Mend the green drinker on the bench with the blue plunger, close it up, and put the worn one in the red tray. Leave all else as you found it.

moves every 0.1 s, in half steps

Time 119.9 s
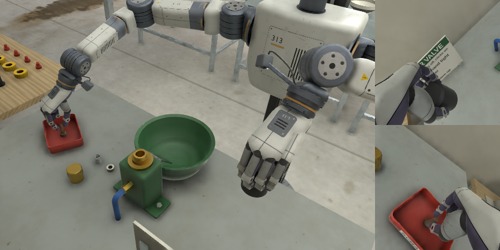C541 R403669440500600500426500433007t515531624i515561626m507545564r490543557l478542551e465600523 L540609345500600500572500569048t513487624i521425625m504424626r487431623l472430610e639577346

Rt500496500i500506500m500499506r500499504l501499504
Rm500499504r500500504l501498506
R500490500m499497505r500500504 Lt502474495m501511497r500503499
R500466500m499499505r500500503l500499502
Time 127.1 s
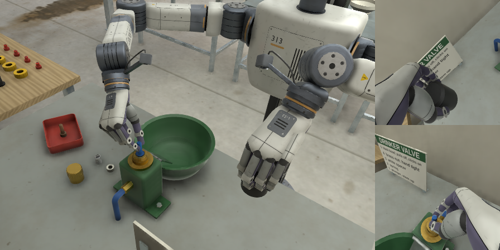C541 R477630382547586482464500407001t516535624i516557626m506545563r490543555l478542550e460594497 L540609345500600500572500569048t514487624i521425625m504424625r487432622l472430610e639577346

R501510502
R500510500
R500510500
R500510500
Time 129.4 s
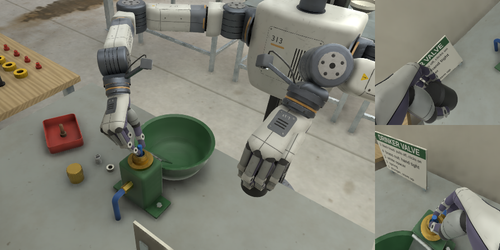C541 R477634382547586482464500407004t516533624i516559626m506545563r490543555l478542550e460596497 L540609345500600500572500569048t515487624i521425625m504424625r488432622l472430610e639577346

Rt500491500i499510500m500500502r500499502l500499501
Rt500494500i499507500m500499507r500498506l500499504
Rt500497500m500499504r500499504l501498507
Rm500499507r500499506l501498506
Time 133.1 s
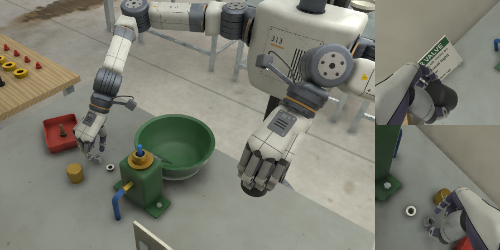C541 R439671411500600500448500414015t515525624i515568626m506544574r490540566l478539559e462600512 L540609345500600500572500569048t515487624i521425625m504424625r487432622l472430610e639577346

R503522501t500510500i500494500m499500500
R501512502t500503500i500495500m500500501r500500501
R500504500t499504500i500495500 Lr500501499
Rt500502499i501494498m501500500r500500499
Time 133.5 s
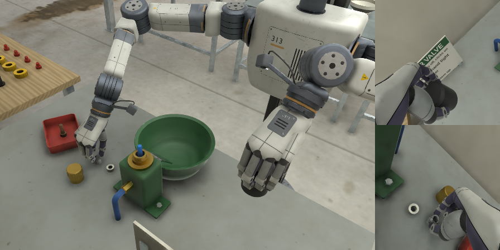C541 R439674412500600500448500414007t515531625i515562626m506543574r490540566l479539560e462601511 L540609345500600500572500569048t514487624i521425625m504424625r487431622l472430610e639577346

Rt501509497i502490497m500500497r500500498l500501498
Rt502515495i502486495r500500497l500500497
Rm500500497r500500497
Rm500500497r500500497l501500497
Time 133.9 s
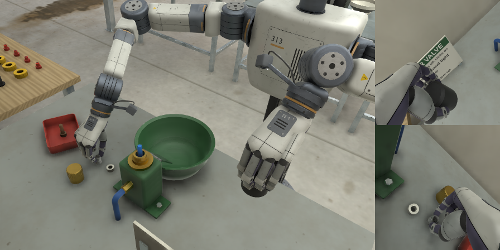C541 R439675412500600500448500414005t515532624i515561625m506544572r490540564l479539557e462601511 L540609345500600500572500569048t514487624i521425625m504424625r487431622l472430610e639577346

R500494500m500500497r500500497
R500472500m500500497r500500497l501501498
R500448500m500500497r500500497l500500498
R500424500500498500500
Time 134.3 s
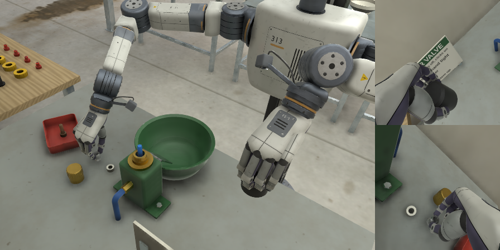C541 R439671411500600500448500415005t515532624i515561625m506544569r490540561l479540555e462600512 L540609345500600500572500569048t514487624i521425625m504424625r487431622l472430610e639577346

R500410500500496500500m500500497r500501497l500500498
R500402500500494500500
R502398499500492500500m500500497l500501498e503468510 Le502500499
R503394497500492500500
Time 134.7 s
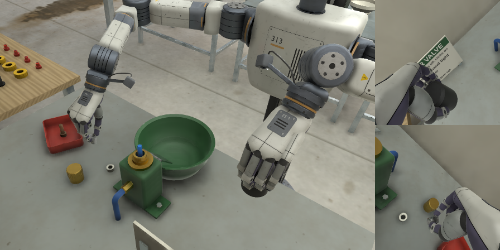C541 R439649412500600500452500413005t515532624i515561625m506544565r491541558l479540552e462595515 L540609345500600500572500569048t514487624i521425625m504424625r487431622l472430610e639577346

R510396492500494500500m500501498r499501499l500501499
R524404482500494500500
R538412469500492500500
R555430455502492499500m500500499r500502499l500501499
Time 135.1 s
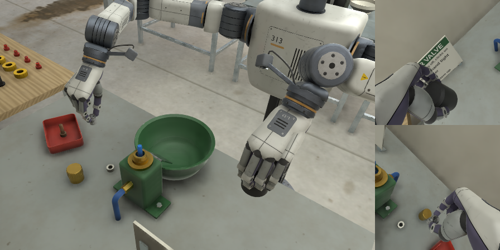C541 R444629408499600499456499410006t515532624i515561625m507545563r490541557l478541551e462589512 L540609345500600500572500569048t514487624i521425625m504424625r487431622l472430610e639577346

R567450447502494499500e493472447
R575468440500494500500e494476443
R580480436e495480441
R583490437499496498500e497482434
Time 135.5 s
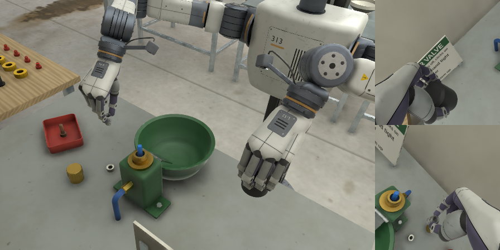C541 R459621396499600500460500409006t515532624i515561625m507545563r490543556l478542551e461585501 L540609345500600500572500569048t514487624i521425625m504424625r487431622l472430610e638577346

R581494438499494498500e500482430
R572494443500494500500 Lt502474495r500501500
R566500449500496500500
R543512465
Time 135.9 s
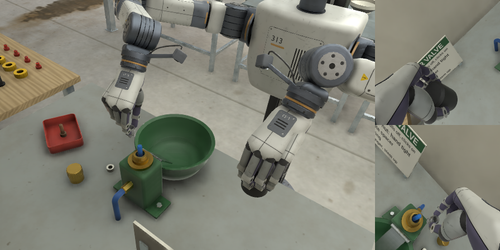C541 R475620385500600500463500407006t515532624i515561625m507545563r490543556l478542551e462582487 L540609345500600500572500569048t515487624i521425625m504424625r487432622l472430610e638577346

R524520482
R506516494
R502506499
hold
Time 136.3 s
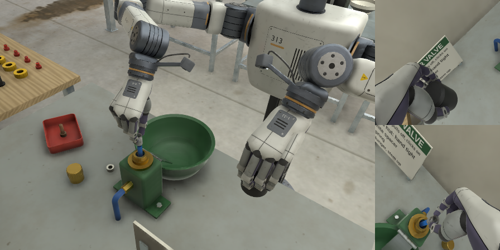C541 R478623382500600500463500407006t515532624i515561625m507545563r490543556l478542551e462582484 L540609345500600500572500569048t515487624i521425625m504424625r487432622l472430610e638577346

hold
R500500500
R500504500
R500508500
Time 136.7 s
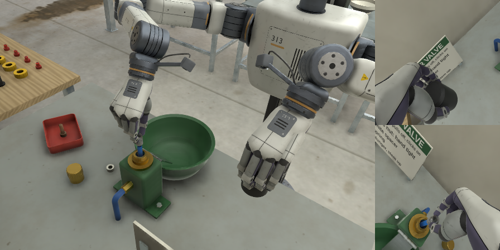C541 R478623382500600500463500407006t515532624i515561625m507545563r490543556l478542551e462583484 L540609345500600500572500569048t515487624i521425625m504424625r487432622l472430610e639577346

R500510500
R500510500
R500510500
R500510500
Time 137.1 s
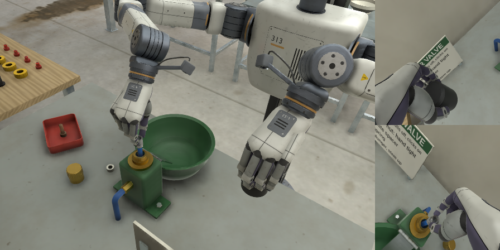C541 R478625382500600500463500407006t515532624i515561625m507545563r490543556l478542551e462584484 L540609345500600500572500569048t515487624i521425625m504424625r487432622l472430610e639577346

R498510501
R498510501
R500510500
R500510500
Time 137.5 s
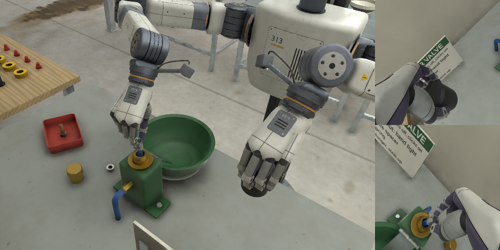C541 R478627382500600500463500407006t515532624i515561625m507545563r490543556l478542551e462584484 L540609345500600500572500569048t515487624i521425625m504424625r487432622l472430610e639577346

R500510500
R500510500
R501512502
R501512502
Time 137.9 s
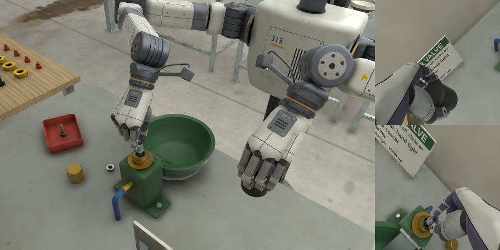C541 R478629382500600500463500407006t515532624i515561625m507545563r490543556l478542551e461585485 L540609345500600500572500569048t515487624i521425625m504424625r487432622l472430610e639577346

R500510500
R500510500
R500510500
R500510500
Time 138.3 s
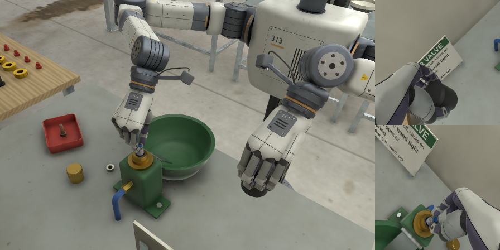C541 R478632382500600500463500407006t515532624i515561625m507545563r490543556l478542551e461587485 L540609345500600500572500569048t515487624i521425625m504424625r487432622l472430610e639577346

R500510500
R500510500
R500510500e501496497
R500510500
